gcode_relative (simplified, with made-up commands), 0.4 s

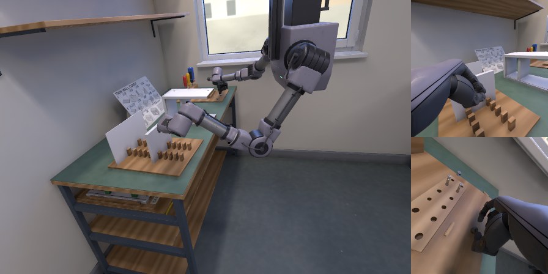R 320 -813 830, 0 0 -100, -34 -94 0, 13, tips 16 27 108, 23 66 110, 5 44 74, -11 40 66, -27 38 60. L 583 98 977, -2 -66 -75, -76 50 -42, 0, tips 14 -39 123, 20 -48 125, 5 -50 124, -11 -51 122, -37 -88 109. Base. Camera 383 1040 1417, 5 -88 -47, -99 0 -11

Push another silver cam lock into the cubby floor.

T1 G91 G1 X-0.2 Y0.0 Z-15.3 A0.0 B0.0 C0.0 S12.8
